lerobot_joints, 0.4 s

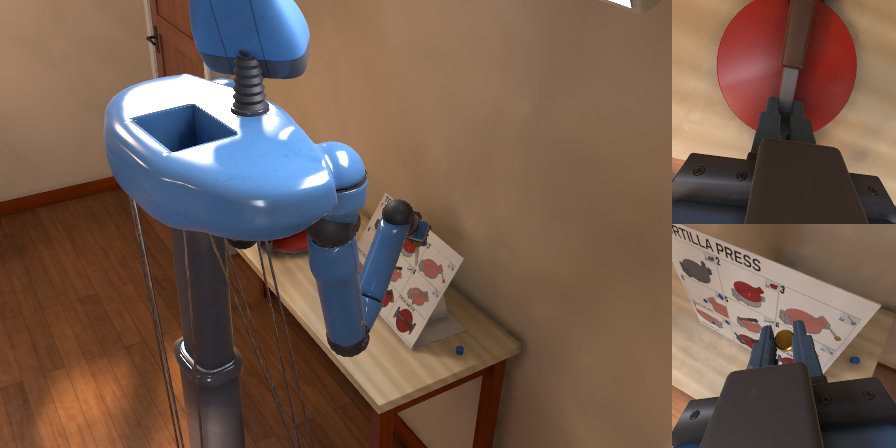R joints -24 7 130 2 -91 -2, 519 -12 311, 63 32 -71, 45 -89 0, 21. L joints 52 18 77 17 -81 -53, 449 584 69, 37 0 -93, 0 -100 0, 13. Torso joints 816. Base. Camera -676 -1255 1375, 51 69 -51, 81 -59 1
{"right_j1.pos": -23.8, "right_j2.pos": 6.7, "right_j3.pos": 129.7, "right_j4.pos": 2.3, "right_j5.pos": -91.3, "right_j6.pos": -2.2, "right_grip.pos": 22, "left_j1.pos": 52.2, "left_j2.pos": 17.7, "left_j3.pos": 77.3, "left_j4.pos": 17.4, "left_j5.pos": -81.4, "left_j6.pos": -52.5, "left_grip.pos": 14, "t1.pos": 816.3, "forward.pos": 0.0, "left.pos": 0.0, "turn_left.pos": 0.0}

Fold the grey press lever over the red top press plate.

{"right_j1.pos": -23.8, "right_j2.pos": 6.7, "right_j3.pos": 129.7, "right_j4.pos": 2.2, "right_j5.pos": -91.2, "right_j6.pos": -2.1, "right_grip.pos": 0, "left_j1.pos": 52.2, "left_j2.pos": 17.6, "left_j3.pos": 76.7, "left_j4.pos": 17.3, "left_j5.pos": -80.8, "left_j6.pos": -52.9, "left_grip.pos": 0, "t1.pos": 816.4, "forward.pos": 0.0, "left.pos": -0.2, "turn_left.pos": 0.0}
